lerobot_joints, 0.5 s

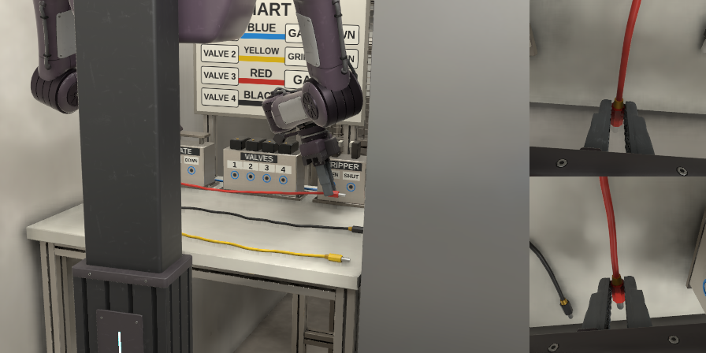R joints 17 10 -41 73 70 -95 62, 462 -212 65, -3 -31 -95, 99 -10 0, 13. L joints 13 13 -17 74 28 -86 71, 515 310 65, 3 31 -95, -99 10 0, 13. Torso joints 945. Base. Camera -1107 -499 478, 94 26 -24, 27 -96 1
{"right_j1.pos": 17.0, "right_j2.pos": 10.0, "right_j3.pos": -41.1, "right_j4.pos": 72.7, "right_j5.pos": 70.0, "right_j6.pos": -95.4, "right_j7.pos": 62.0, "right_grip.pos": 11, "left_j1.pos": 13.4, "left_j2.pos": 12.6, "left_j3.pos": -17.2, "left_j4.pos": 74.0, "left_j5.pos": 27.6, "left_j6.pos": -85.6, "left_j7.pos": 70.8, "left_grip.pos": 11, "t1.pos": 945.0, "forward.pos": 0.0, "left.pos": 0.0, "turn_left.pos": 0.0}

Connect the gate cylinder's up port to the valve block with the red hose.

{"right_j1.pos": 15.8, "right_j2.pos": 11.6, "right_j3.pos": -44.0, "right_j4.pos": 77.5, "right_j5.pos": 66.9, "right_j6.pos": -94.5, "right_j7.pos": 57.1, "right_grip.pos": 0, "left_j1.pos": 10.0, "left_j2.pos": 13.7, "left_j3.pos": -16.4, "left_j4.pos": 79.6, "left_j5.pos": 22.8, "left_j6.pos": -83.9, "left_j7.pos": 64.1, "left_grip.pos": 0, "t1.pos": 945.0, "forward.pos": 0.1, "left.pos": 0.0, "turn_left.pos": 0.0}
